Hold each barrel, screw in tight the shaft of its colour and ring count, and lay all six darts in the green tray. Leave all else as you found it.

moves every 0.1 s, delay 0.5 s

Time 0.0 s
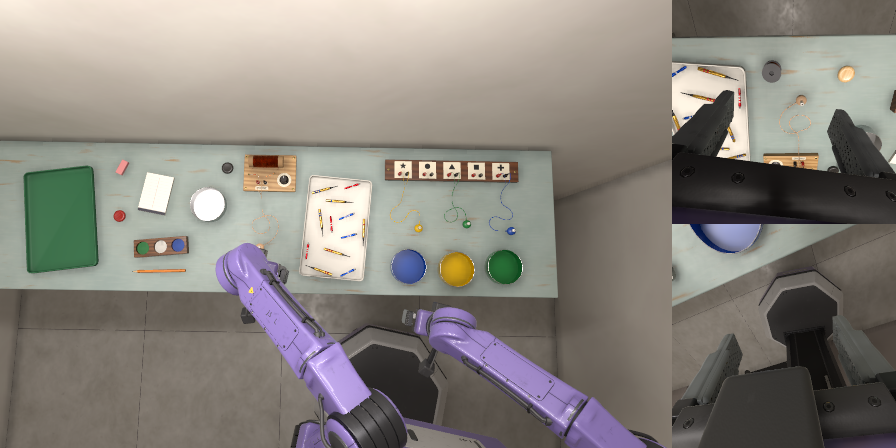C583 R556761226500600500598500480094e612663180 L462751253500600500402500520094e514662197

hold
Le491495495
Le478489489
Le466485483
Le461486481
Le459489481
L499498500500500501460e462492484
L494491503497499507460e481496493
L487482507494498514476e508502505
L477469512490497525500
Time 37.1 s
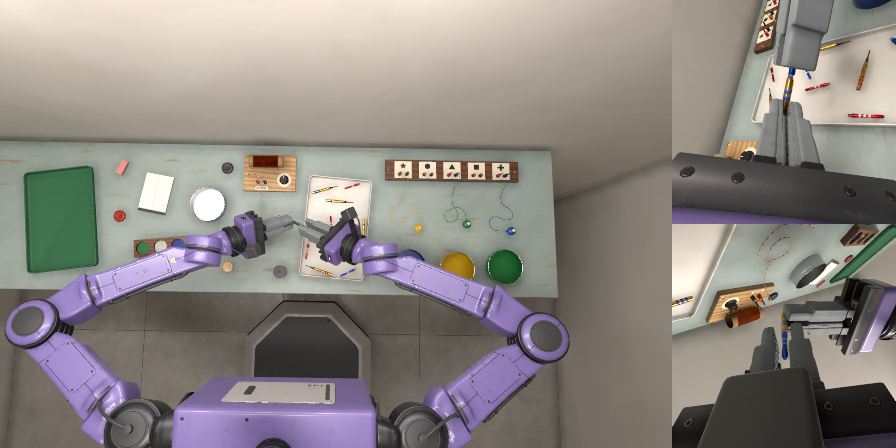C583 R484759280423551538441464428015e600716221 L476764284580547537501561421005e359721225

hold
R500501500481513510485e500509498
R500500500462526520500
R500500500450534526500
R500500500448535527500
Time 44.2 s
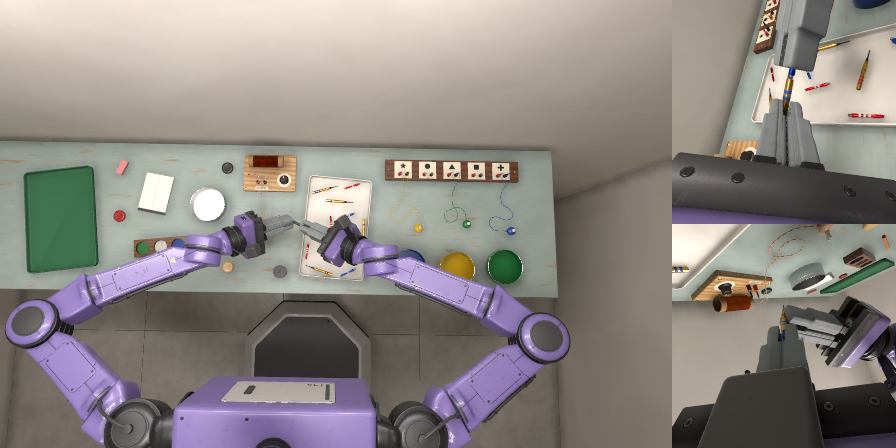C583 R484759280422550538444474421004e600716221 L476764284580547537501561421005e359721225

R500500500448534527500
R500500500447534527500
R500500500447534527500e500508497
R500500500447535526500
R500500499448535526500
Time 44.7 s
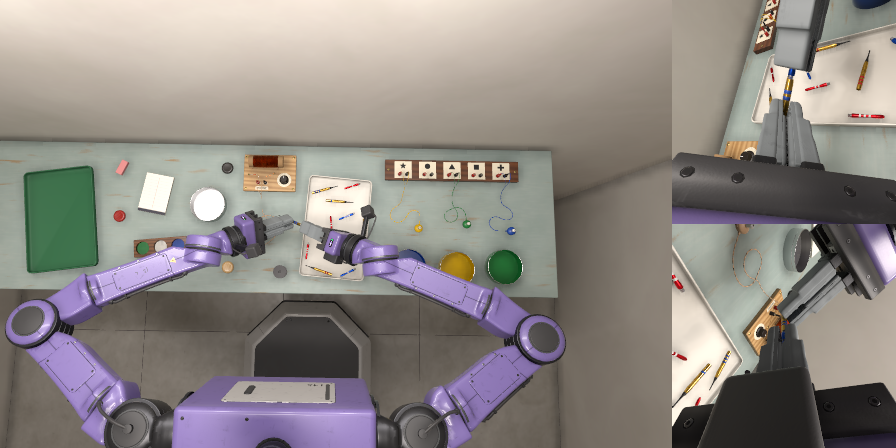C583 R484759280423550538449415509004e600720220 L476764284580547537501561421005e359721225

R500500499448535526500e499508498
R500500499448534527500
R500500500447534528500
R500500500447534527500e499507498
R500500500447535527500
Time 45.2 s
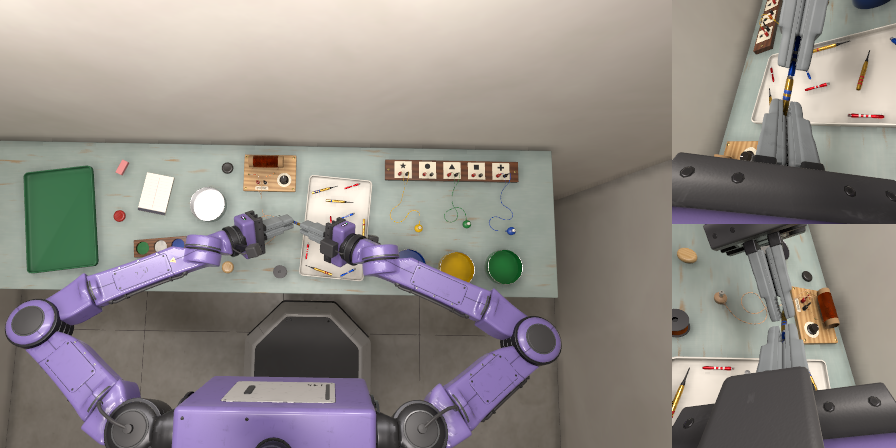C583 R484759280423550538512452587004e600724219 L476764284580547537501561421005e359721225

R500500499448535527500
R500500499448534527500e499508497
R500500499448534527500
R500500500447534527500
R500500500447534527500e499507497
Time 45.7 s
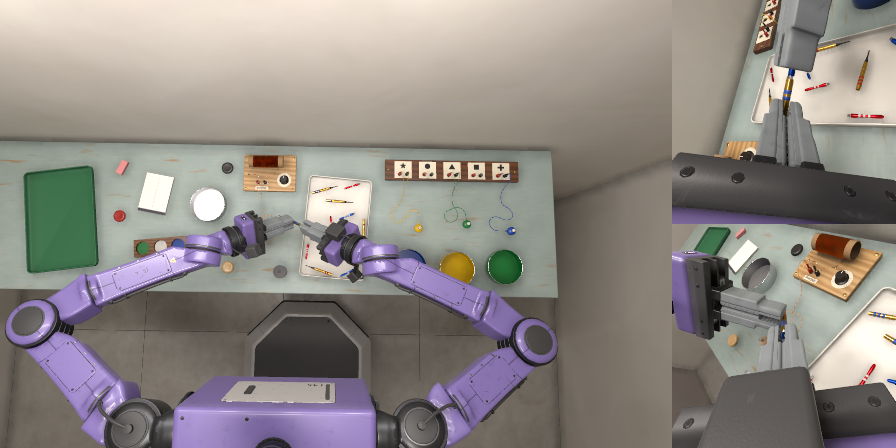C583 R484759280423551538561544566004e599728218 L476764284580547537501561421005e359721225

R500500499447534527500
R500500499448535527500
R500500499451533525500e499507497
R500499500467522517500
hold
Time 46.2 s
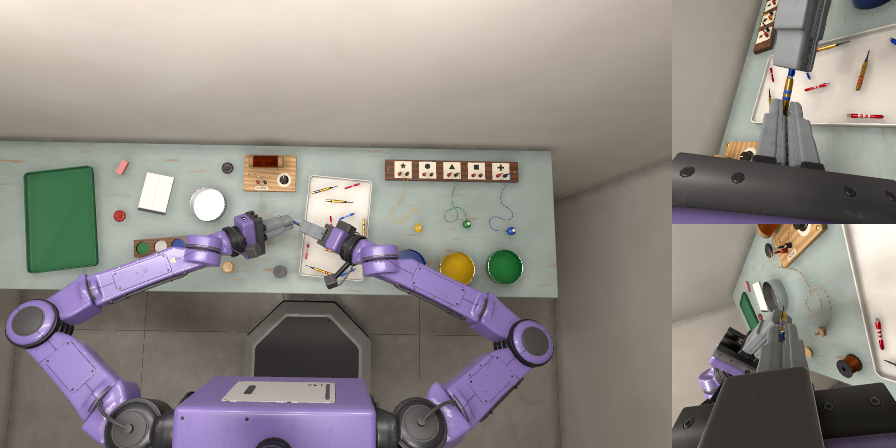C583 R484759280423551538542586471004e599731217 L476764284580547537501561421005e359721225

R500500500496502502500
hold
hold
hold
R500499499520487490510
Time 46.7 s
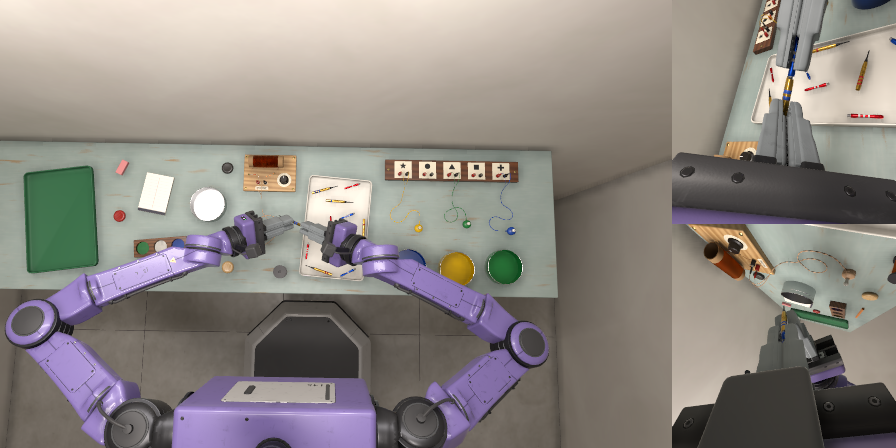C583 R484759280423551538481539410004e598734215 L476764284580547537501561421005e359721225

R500499499539475480508
R501500500550467474500e501494502
R500500500552466473500
R500500500552465473500
R500499500552465473500e501494502
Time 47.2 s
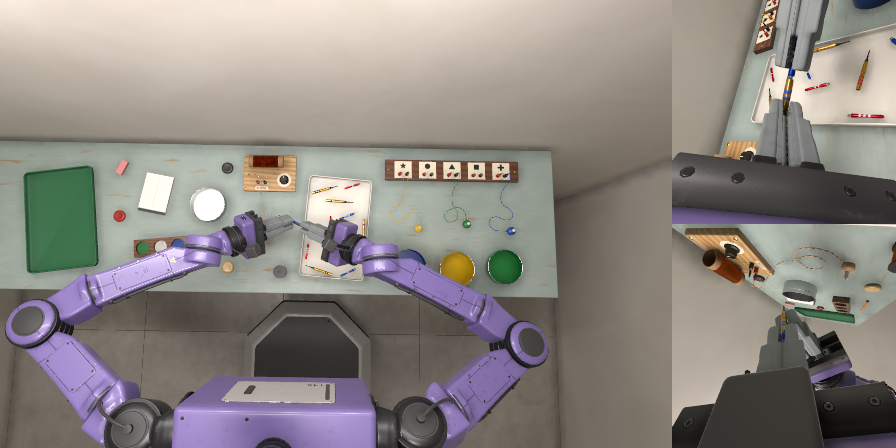C583 R484759280423551538480537409005e598734216 L476764284580547537501561421005e359721225

R500500500552465473500
R500500500552465473500
R500500500553465473500
R500500500552465473500e501495502
R500500500552466473500
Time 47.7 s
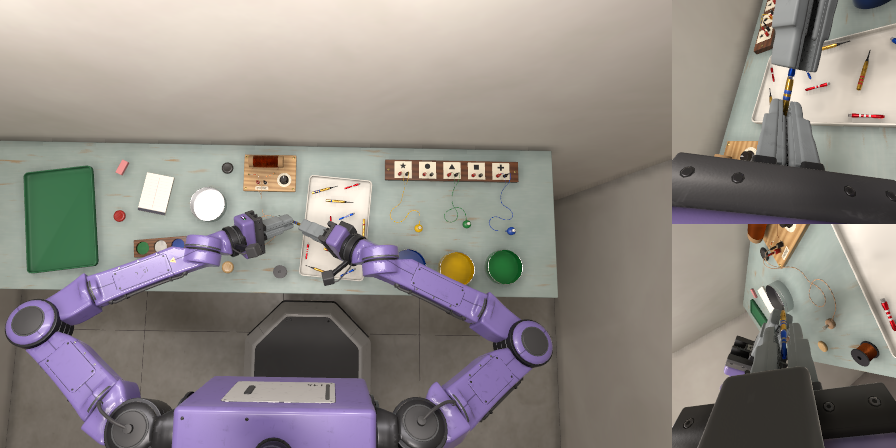C583 R484759280423551538542586472012e599731216 L476764284580547537501561421005e359721225

R500500500552466473500
R501500500553465473500
R500500500552465473500e501493502
R500499500552465473500
R500500499552465473500
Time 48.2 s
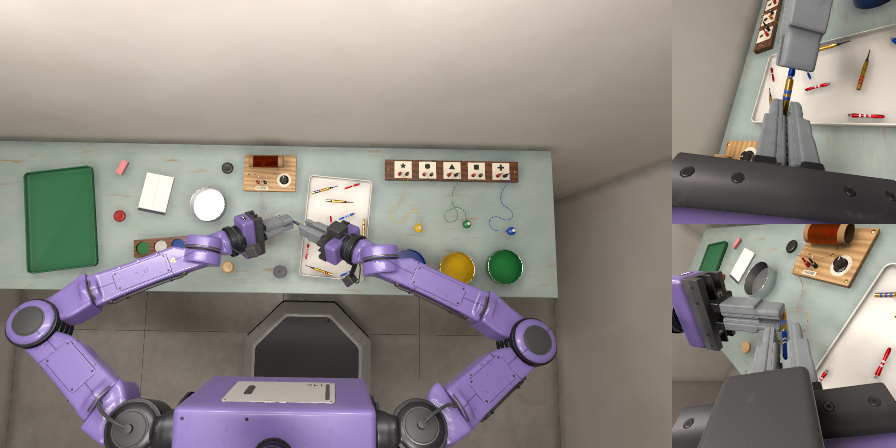C583 R484759280423551538561542567012e599728218 L476764284580547537501561421005e359721225

R500499500553465473500
R500500500553466474500e501494501
R500499500552466474500
R500500500552466473500
R500499500552465473500e500494502
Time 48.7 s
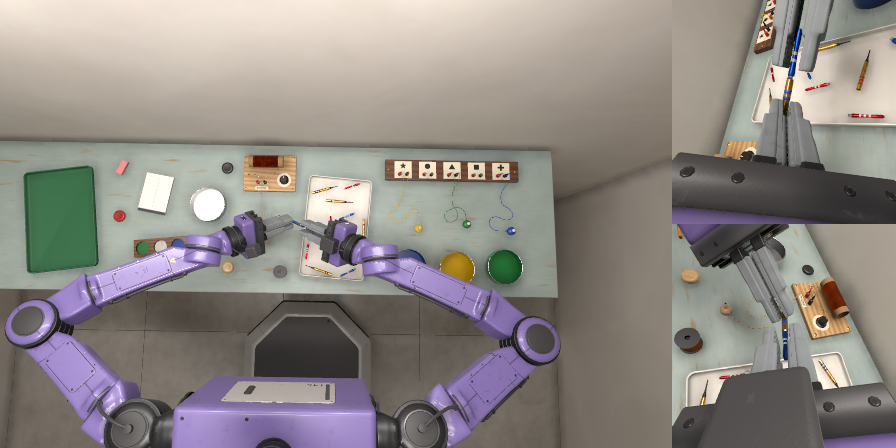C583 R484759280423551538510451587012e600725219 L476764284580547537501561421005e359721225

R500500500553465473500
R500500500553465473500
R500500500553466473500
R500500499552466473500
R500500499549467475500e499490503
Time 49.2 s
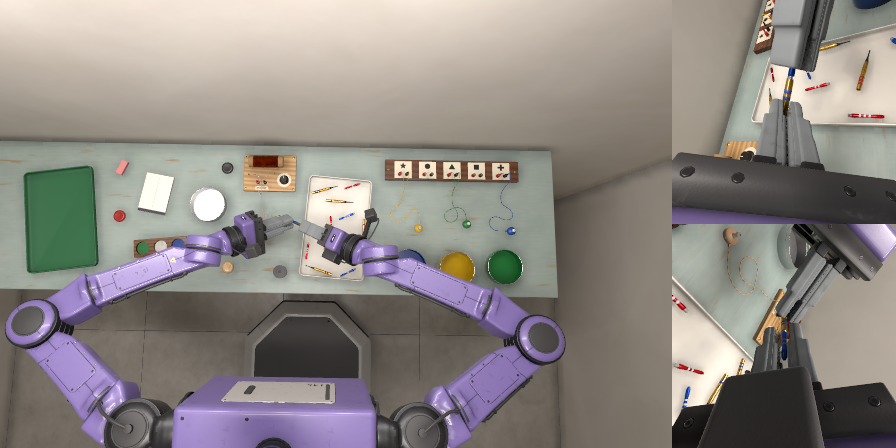C583 R484759280423551539448415508012e600720220 L476764284580547537501561421005e359721225

R500500500533478483500
R500500500515490492500
hold
hold
hold
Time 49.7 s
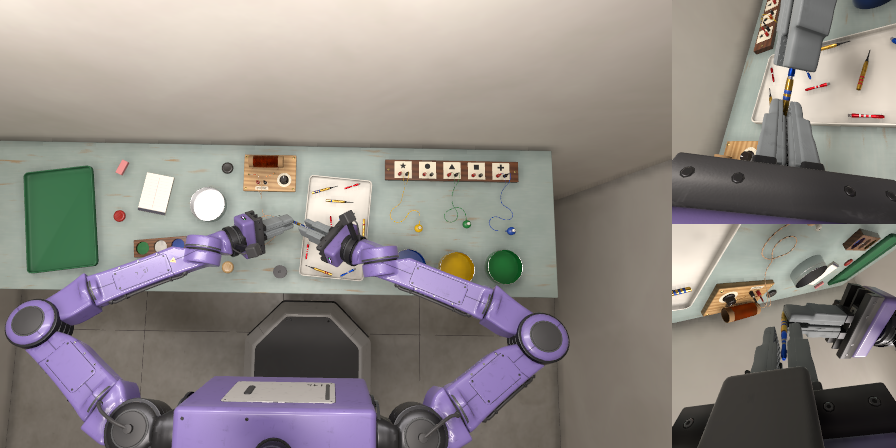C583 R484759280423550539444475421012e600716221 L476764284580547537501561421005e359721225

R500500500481512510488
R500500500462525520500
R500500500450533526500
R500500500448535527500e501512496
R500500500447535527500
R500500500447535527500
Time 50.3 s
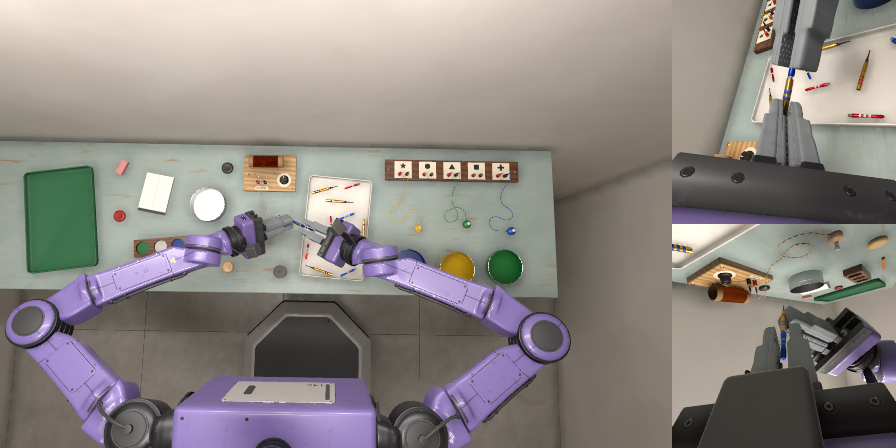C583 R484759280423551538455498411012e600715221 L476764284580547537501561421005e359721225

R501500500448534527500e500509497
R500500500448534527500
R500500500448534527500
R500500500447535526500e499509498
R500500500447535526500
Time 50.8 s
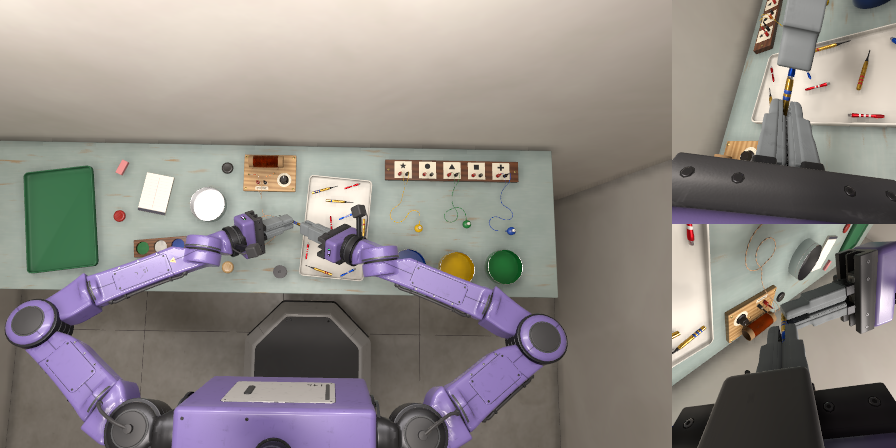C583 R484759280423550539438428469004e600719220 L476764284580547537501561421005e359721225

R500500500447534527500
R500500500448534527500e500508497
R500500500448534527500
R500500499447535526500
R500500499447535527500e499508497
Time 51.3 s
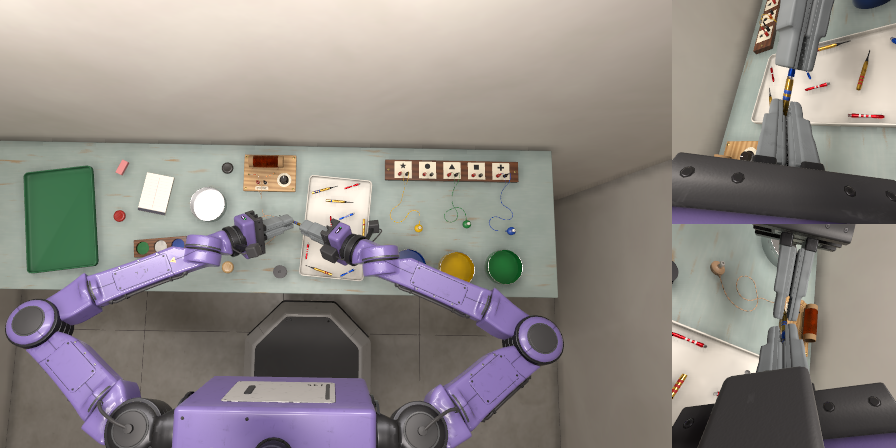C583 R484759280423550538483425564004e600723219 L476764284580547537501561421005e359721225

R500500499448534527500
R500501500448534527500
R500500500447534527500
R500500500447534527500e499508498
R500500499447535527500
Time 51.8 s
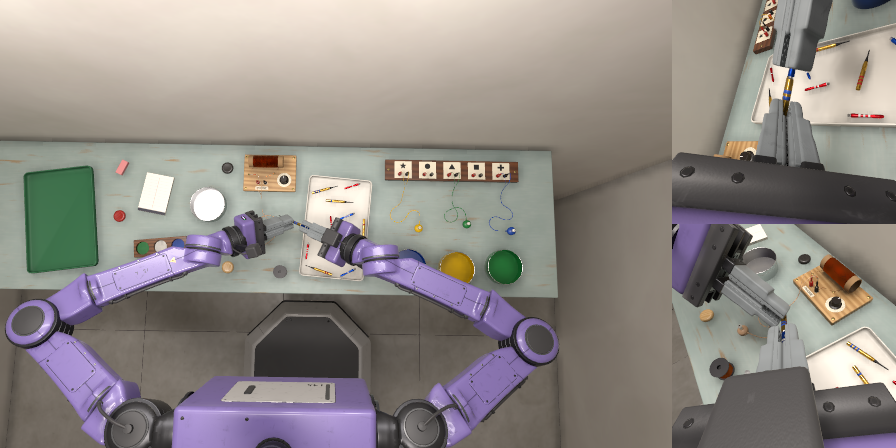C583 R484759280423551538548507588004e600726218 L476764284580547537501561421005e359721225

R500500499448535527500
R500499499448534527500e498507497
R500500499448534527500
R500500500447534527500
R500500500451532525500e498507498
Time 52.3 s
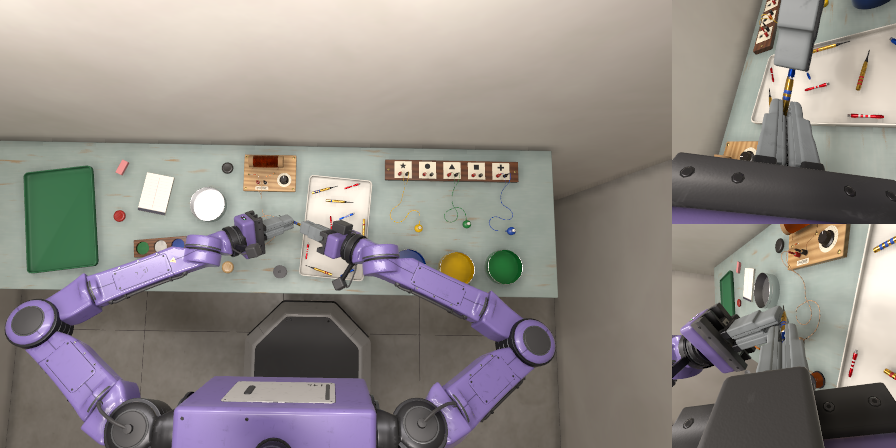C583 R484759280423551538558580512004e599729217 L476764284580547537501561421005e359721225

R500500500467522517500
R500500499485510508500
hold
hold
R500499500500500500500
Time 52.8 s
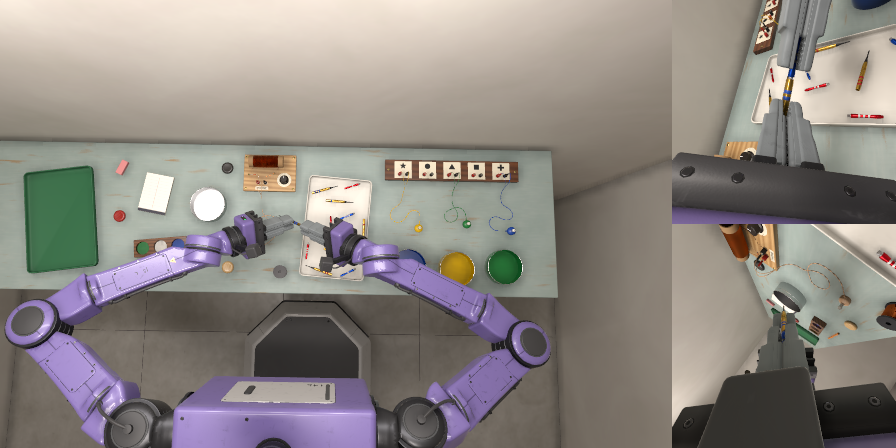C583 R484759280423551538503563422004e599733216 L476764284580547537501561421005e359721225

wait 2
R500500499519487490510
R500500499538475480508
R500500500550467474500e502494502
R500500500552466474500
R500500500552465473500
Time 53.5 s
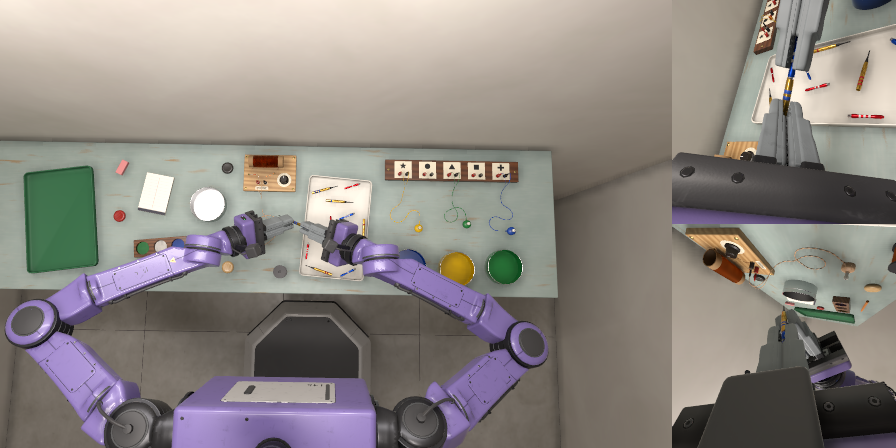C583 R484759280423550538479536409004e598734215 L476764284580546537501561421005e359721225

R500499500553465473500e501494502
R500499500553465473500
R500500500552465473500
R500500500552466473500e501494502
R500501500552466473500
